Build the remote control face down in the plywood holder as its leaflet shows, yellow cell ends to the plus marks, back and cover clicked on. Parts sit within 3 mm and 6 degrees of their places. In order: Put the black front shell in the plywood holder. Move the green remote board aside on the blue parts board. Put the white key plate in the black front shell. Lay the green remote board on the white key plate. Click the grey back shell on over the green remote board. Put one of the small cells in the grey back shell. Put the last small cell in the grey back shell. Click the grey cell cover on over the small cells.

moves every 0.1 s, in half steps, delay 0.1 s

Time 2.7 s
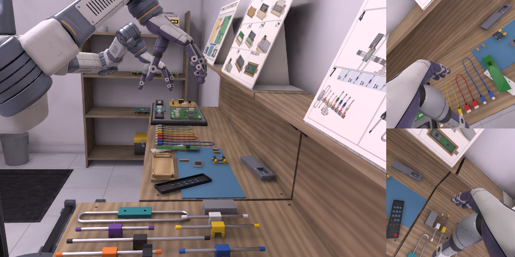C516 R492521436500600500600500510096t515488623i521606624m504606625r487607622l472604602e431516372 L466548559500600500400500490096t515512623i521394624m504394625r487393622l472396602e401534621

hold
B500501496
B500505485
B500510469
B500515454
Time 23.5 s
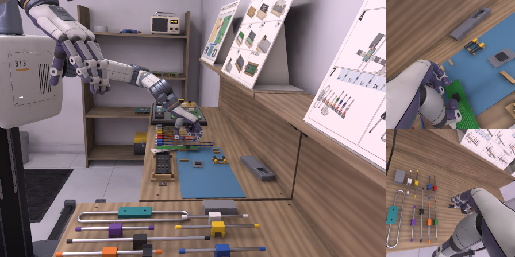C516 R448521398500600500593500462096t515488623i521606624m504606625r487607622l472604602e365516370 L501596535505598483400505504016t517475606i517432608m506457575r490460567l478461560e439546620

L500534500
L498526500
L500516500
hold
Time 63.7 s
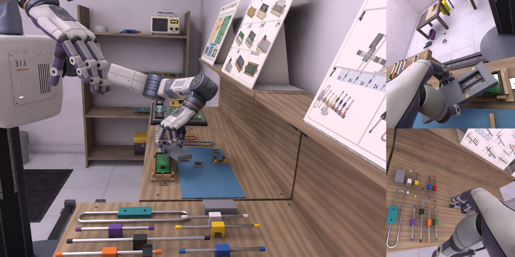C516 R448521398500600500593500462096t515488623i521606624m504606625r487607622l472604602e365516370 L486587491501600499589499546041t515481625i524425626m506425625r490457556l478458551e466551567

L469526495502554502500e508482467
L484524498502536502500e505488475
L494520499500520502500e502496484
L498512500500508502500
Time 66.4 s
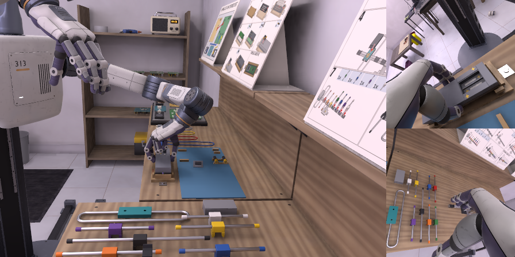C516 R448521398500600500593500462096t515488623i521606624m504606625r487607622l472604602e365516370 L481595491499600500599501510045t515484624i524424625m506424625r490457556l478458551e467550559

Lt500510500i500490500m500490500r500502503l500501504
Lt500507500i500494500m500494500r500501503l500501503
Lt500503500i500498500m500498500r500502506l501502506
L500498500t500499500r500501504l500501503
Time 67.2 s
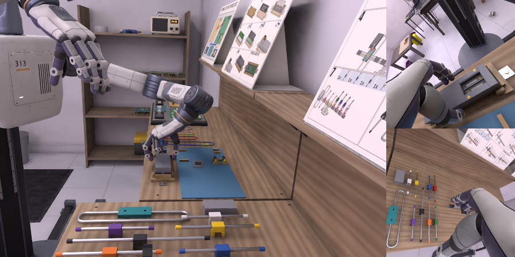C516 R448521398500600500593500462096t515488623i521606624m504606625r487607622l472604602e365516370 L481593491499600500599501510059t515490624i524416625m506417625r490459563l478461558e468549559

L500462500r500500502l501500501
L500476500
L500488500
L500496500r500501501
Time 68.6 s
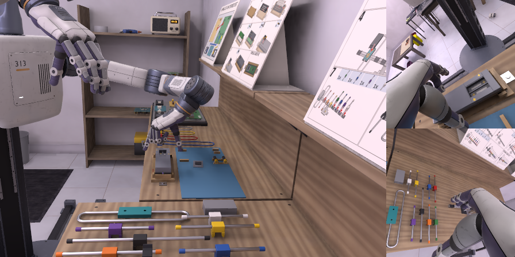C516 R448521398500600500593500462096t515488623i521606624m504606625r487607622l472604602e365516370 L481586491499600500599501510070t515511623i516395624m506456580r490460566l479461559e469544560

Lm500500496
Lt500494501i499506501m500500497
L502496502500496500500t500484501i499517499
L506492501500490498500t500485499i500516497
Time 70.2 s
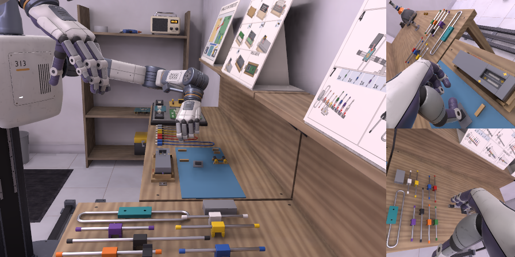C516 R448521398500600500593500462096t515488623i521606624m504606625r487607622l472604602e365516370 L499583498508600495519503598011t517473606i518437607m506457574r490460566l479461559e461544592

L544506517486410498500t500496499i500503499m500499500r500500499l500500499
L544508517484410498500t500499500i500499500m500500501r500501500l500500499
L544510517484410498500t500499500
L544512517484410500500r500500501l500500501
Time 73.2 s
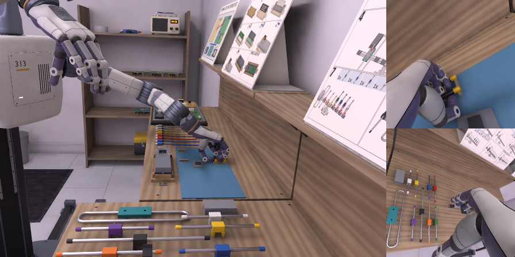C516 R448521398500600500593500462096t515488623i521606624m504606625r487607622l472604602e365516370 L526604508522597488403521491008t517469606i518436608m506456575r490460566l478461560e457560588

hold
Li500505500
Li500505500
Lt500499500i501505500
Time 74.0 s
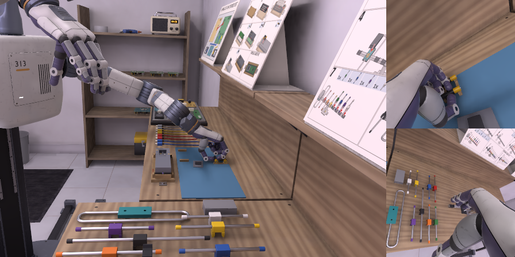C516 R448521398500600500593500462096t515488623i521606624m504606625r487607622l472604602e365516370 L526604508522597488403521491001t517466606i519443607m506456573r490460565l479461559e457560588

Lm500500497r500500497
Ll500499498
hold
Lm500500499
L500498500
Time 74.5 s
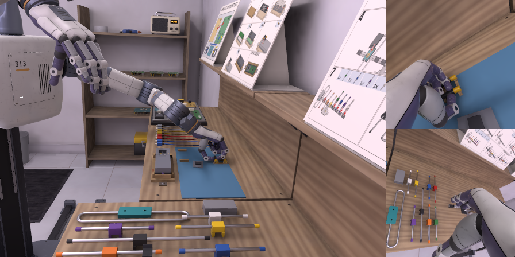C516 R448521398500600500593500462096t515488623i521606624m504606625r487607622l472604602e365516370 L526603508522597488403521491000t517465606i519444608m506456570r490460562l479460556e457560588

L500490500
L498478498
L494460499e507480505
L480446498500500504500e507476507
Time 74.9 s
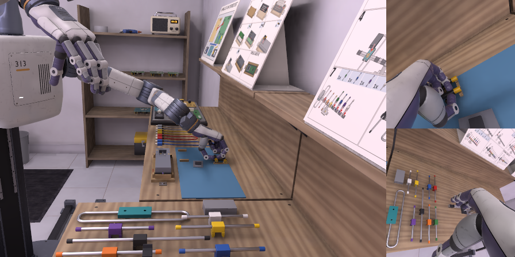C516 R448521398500600500593500462096t515488623i521606624m504606625r487607622l472604602e365516370 L526602508522597488403521491000t517465606i519444608m506456569r490460562l479460556e457560588

L459436495499500506500e507474509
L433438492499500510500e505478507
L412446490499500512500e503484508
L396460486500500514500e501492506
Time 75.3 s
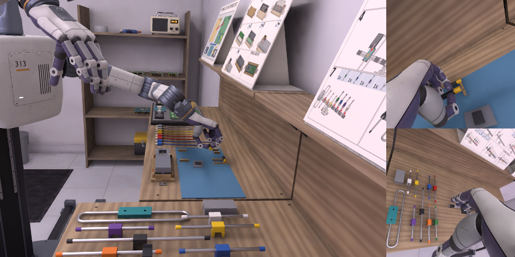C516 R448521398500600500593500462096t515488623i521606624m504606625r487607622l472604602e365516370 L519590507519597487402518490000t517465606i519444608m506456569r490460562l479460556e458555590

L388480485498498516500
L388496485498498516500
L394514486500500516500
L408526488500500514500e497516492
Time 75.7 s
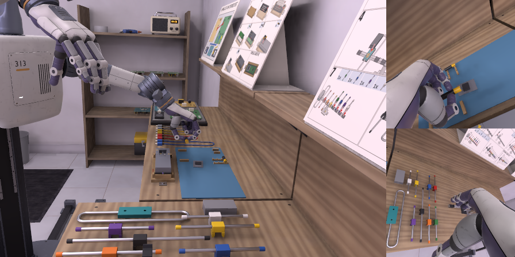C516 R448521398500600500593500462096t515488623i521606624m504606625r487607622l472604602e365516370 L497585505510599486401508489000t517465606i519444608m506456569r490460562l479460556e458555591

L433536492499500512500
L455538495
L477534497
L492522497500500502500
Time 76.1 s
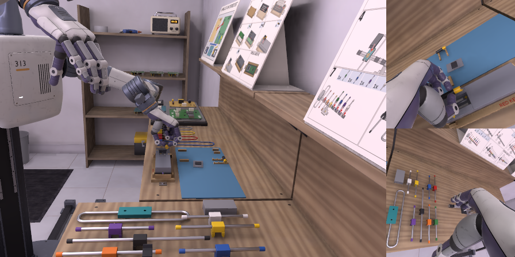C516 R448521398500600500593500462096t515488623i521606624m504606625r487607622l472604602e365516370 L482591503502599486401501490000t517465606i519444608m506456569r490460562l479460556e457559590

hold
hold
L500500500
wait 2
L500500502498498500500
L500502502494498499500
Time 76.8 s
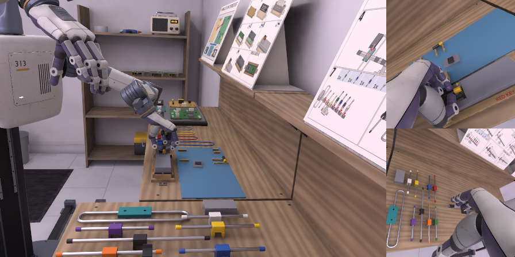C516 R448521398500600500593500462096t515488623i521606624m504606625r487607622l472604602e365516370 L481594503501599486401500490000t517465606i519444608m506456569r490460562l479460556e456560589

L500506502492498499500
L502508502494498499500
L502506500t500499500i500501500
Lt500501500i500499500
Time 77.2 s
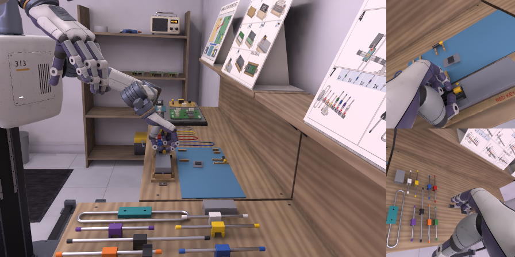C516 R448521398500600500593500462096t515488623i521606624m504606625r487607622l472604602e365516370 L481595503502598482401500488000t517465606i519444608m506456569r490460562l479460556e455561591

Lt500503500i500497500
Lt500504501i499496500
Lt500502500i499495500m500500502r500500502l500500502
hold
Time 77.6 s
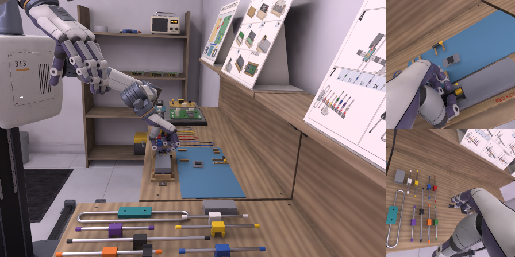C516 R448521398500600500593500462096t515488623i521606624m504606625r487607622l472604602e365516370 L482595503502598481401500488004t517467606i518441608m506456569r490460562l479460556e455561591

Lm500500502r500500502
Lm500500502r500500502l500500502
L500496500m500500502r500500502
L500488500m500500502
L500484500m500500502l500501501
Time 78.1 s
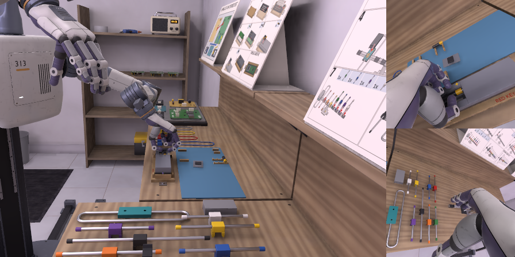C516 R448521398500600500593500462096t515488623i521606624m504606625r487607622l472604602e365516370 L482595503502598481401500488006t517468606i518438608m506456573r490460565l479460559e455561591

L500484500
L498490500
hold
hold
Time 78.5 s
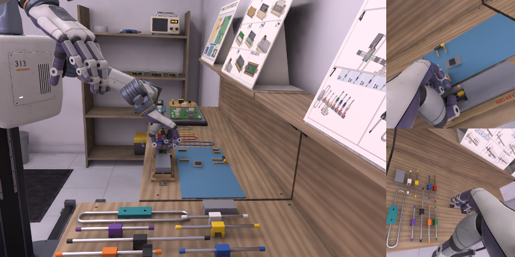C516 R448521398500600500593500462096t515488623i521606624m504606625r487607622l472604602e365516370 L482592503503598481401500488006t517468606i518438608m506457574r490460566l478461560e456560591

L500500500
hold
L502498500t500502500i500499500
L506494501
L516488502
L535484504
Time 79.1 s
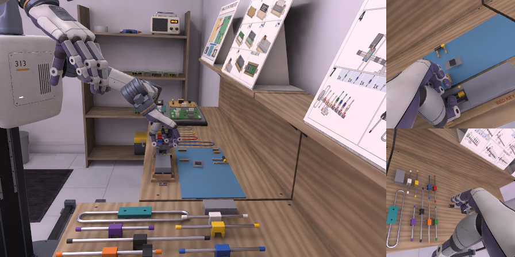C516 R448521398500600500593500462096t515488623i521606624m504606625r487607622l472604602e365516370 L482591503502598481401500488008t517469606i518437608m506456574r490460566l478461560e456560591

L553484506502500500500
L572486510
L588488512502502500500e508476503
L602490512502502500500
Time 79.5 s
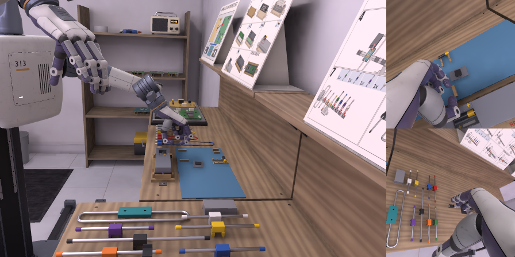C516 R448521398500600500593500462096t515488623i521606624m504606625r487607622l472604602e365516370 L493589504502598483401500488008t517470606i518437608m506456574r490460566l478461560e457557591

L610494514
L612500513502500500500
L610504514504502500500
L604508512
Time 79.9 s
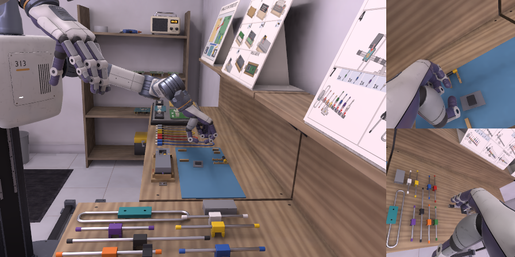C516 R448521398500600500593500462096t515488623i521606624m504606625r487607622l472604602e365516370 L515588507501599484401500489008t517470606i518437608m506456574r490460566l478461560e459554590

L588514512
L569520508502500498500e510496479
L549526506
L527524503
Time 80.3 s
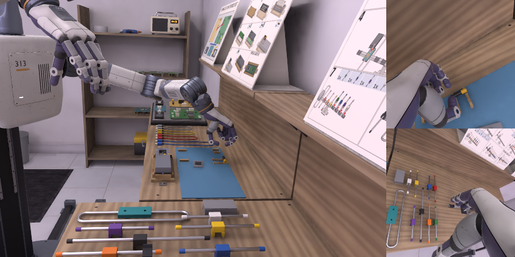C516 R448521398500600500593500462096t515488623i521606624m504606625r487607622l472604602e365516370 L531591509501599486401500490008t517470606i518437608m506456574r490460566l478461560e461553584

L512518501
hold
L500504500500500500500
hold
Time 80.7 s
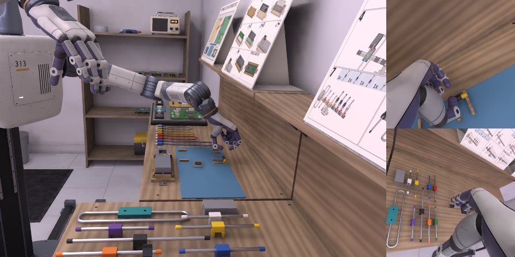C516 R448521398500600500593500462096t515488623i521606624m504606625r487607622l472604602e365516370 L534594509501599486400500490008t517470606i518437608m506456574r490460566l478461560e462554583

hold
L500506502500500504500
L502514502499500510500
L504530502498500518500
L504542500497502523500
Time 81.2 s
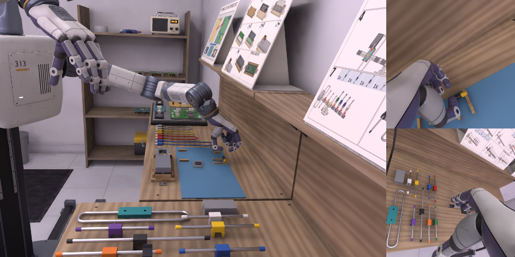C516 R448521398500600500593500462096t515488623i521606624m504606625r487607622l472604602e365516370 L534595510497599486401496490008t517470606i518437608m506456574r490460566l478461560e462554582

L504546502497502523500
L502540502498502518500
L502530500499500512500
L500520500501500506500
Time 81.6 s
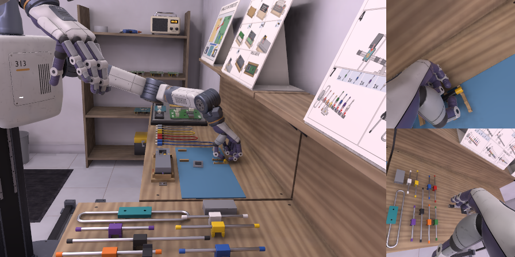C516 R448521398500600500593500462096t515488623i521606624m504606625r487607622l472604602e365516370 L534604510483597484402481491008t517470606i518437608m506456574r490460566l478461560e462556578

hold
hold
Lt500495500i500505500
hold
Lt500497500i500505500
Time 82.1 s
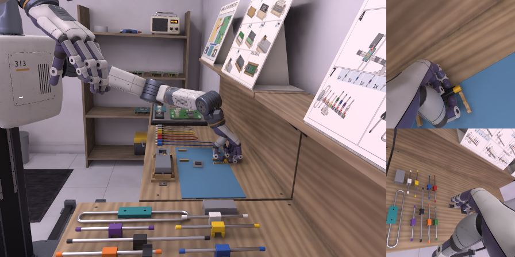C516 R448521398500600500593500462096t515488623i521606624m504606625r487607622l472604602e365516370 L534605510482597484402480491007t517469606i518437608m506456574r490460566l478461560e462556577

L500504500500500502500t500500499i500502499m500500499
Lm500500498r500500498l501500498
Lt501499499m500500497r500500497l501500497
Lm500500497
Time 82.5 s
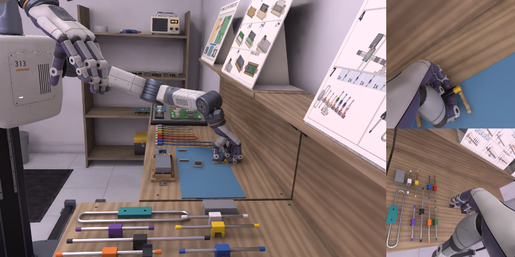C516 R448521398500600500593500462096t515488623i521606624m504606625r487607622l472604602e365516370 L534605510481597484402480491006t517469606i518439608m506456573r490460565l479461559e463556577

Lm500500497r500499498l500499498
hold
Lt500499499
hold
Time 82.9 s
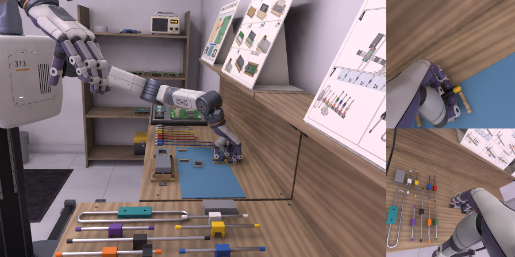C516 R448521398500600500593500462096t515488623i521606624m504606625r487607622l472604602e365516370 L534605510481597484402480491006t518468606i518439608m506456570r490459562l479460556e463556577

hold
hold
hold
hold
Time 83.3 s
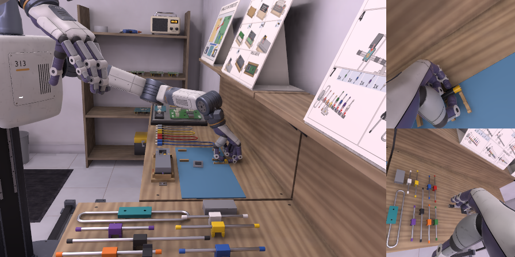C516 R448521398500600500593500462096t515488623i521606624m504606625r487607622l472604602e365516370 L534605510481597484402480491005t518468606i518439608m506456569r490459561l479460556e463556577

hold
Lr499500499
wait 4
Li501502499
hold
hold
Li500502499
Lt499500500
hold
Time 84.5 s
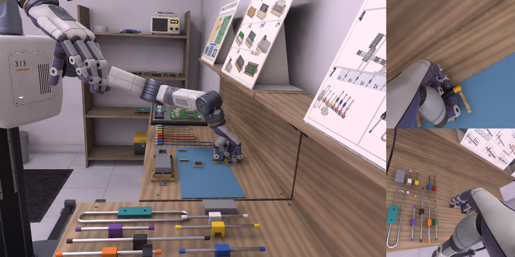C516 R448521398500600500593500462096t515488623i521606624m504606625r487607622l472604602e365516370 L534605510481597484402480491005t518468606i518439608m506456569r490459561l479460556e463556577

hold
Lt500499500
hold
hold
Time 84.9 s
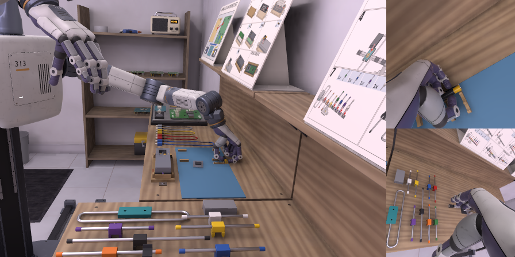C516 R448521398500600500593500462096t515488623i521606624m504606625r487607622l472604602e365516370 L534605510481597484402480491006t517468606i518439608m506456569r490459561l479460556e463556577

hold
hold
Lt500499499
hold
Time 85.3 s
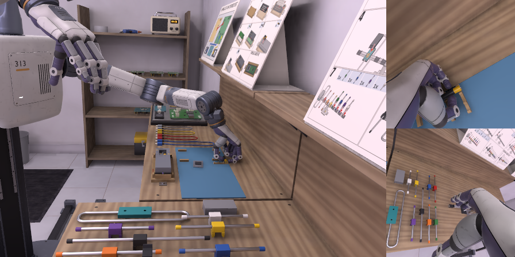C516 R448521398500600500593500462096t515488623i521606624m504606625r487607622l472604602e365516370 L534605510481597484402480491006t517468607i518439608m506456569r490459561l479460556e463556577

hold
hold
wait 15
L500502500
L500500500
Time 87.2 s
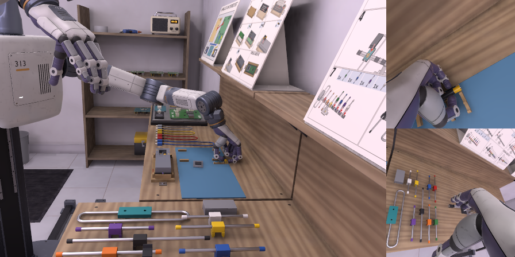C516 R448521398500600500593500462096t515488623i521606624m504606625r487607622l472604602e365516370 L534605510481597484402480491006t517468606i518439608m506456569r490459561l479460556e463556577

hold
hold
hold
hold
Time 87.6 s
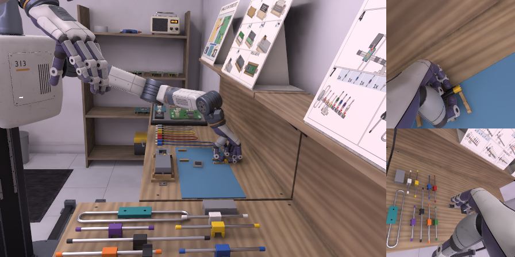C516 R448521398500600500593500462096t515488623i521606624m504606625r487607622l472604602e365516370 L534605510481597485402480491006t517468606i518439608m506456569r490459561l479460556e463556577

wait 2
Li500501499
Lt500501500i500499500
L500492500t500502500i500498500
L500478500
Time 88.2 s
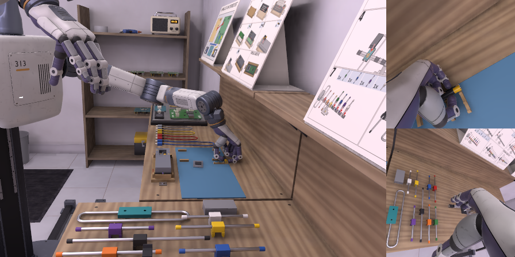C516 R448521398500600500593500462096t515488623i521606624m504606625r487607622l472604602e365516370 L534605510481597485403479491006t517468606i518438608m506456569r490459561l479460556e463556577

L500464500
L500462500m500500502r500500502l500500502
L500470500m500500504l500501502
Lr500500502l500501503
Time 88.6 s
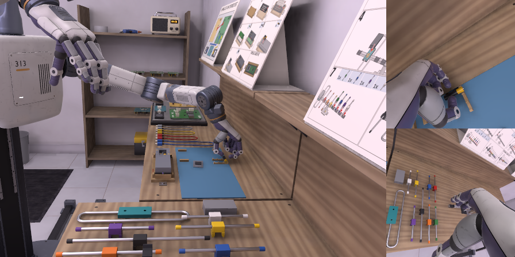C516 R448521398500600500593500462096t515488623i521606624m504606625r487607622l472604602e365516370 L534600510481597484403479491008t517470606i518437608m506456570r490459562l478460556e463554577

Lr500500502
Lm500500501r500500502
hold
L500502500500500498500m500500501r500501501
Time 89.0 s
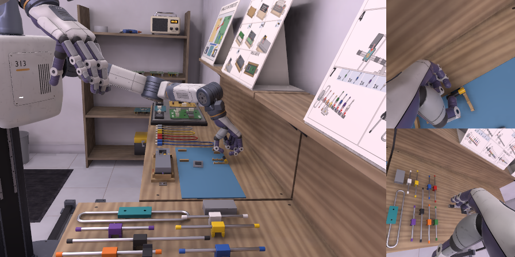C516 R448521398500600500593500462096t515488623i521606624m504606625r487607622l472604602e365516370 L534598510481597484403479491008t517470606i518436608m506457573r490459565l478461559e463553577

L500506498499498494500
L498512496500498486500
L498520496503496477500e488510521
L496526498503498471500
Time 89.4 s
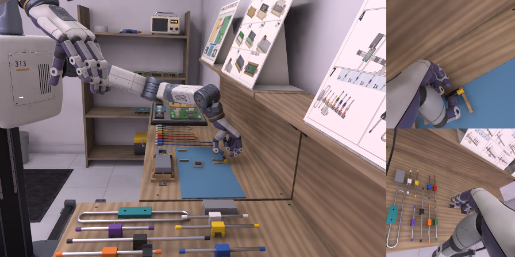C516 R448521398500600500593500462096t515488623i521606624m504606625r487607622l472604602e365516370 L534599509487598485402486490008t517470606i518436608m506457574r490460566l478461559e463555578

L496524498501498476500
L496518498500500486500
L500508500
L500504500500500498500
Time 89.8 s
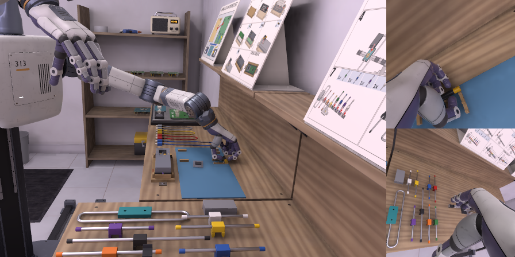C516 R448521398500600500593500462096t515488623i521606624m504606625r487607622l472604602e365516370 L534604509501599486401499489008t517470606i518436608m506457574r490460566l478461559e461557582

hold
Lt500495500i500505500
hold
Li500505500
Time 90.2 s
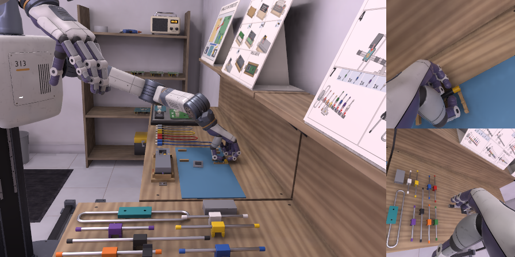C516 R448521398500600500593500462096t515488623i521606624m504606625r487607622l472604602e365516370 L534604509502599486401500489005t517468606i518439608m506457574r490460566l478461559e460558582

Lt500498500i501506500
hold
Lt500502500i500501499
Lt500500499i500501498m500500499r500499499l501500499
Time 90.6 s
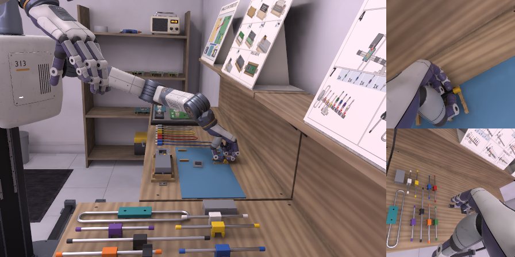C516 R448521398500600500593500462096t515488623i521606624m504606625r487607622l472604602e365516370 L534604509502599485401500489001t517466607i519444609m506457574r490460566l478461559e460557582

Lm500500497r500499498l501500498
Lt500498499i500502500r500500497
Lt501498499m500500497r500500497l500499498
hold
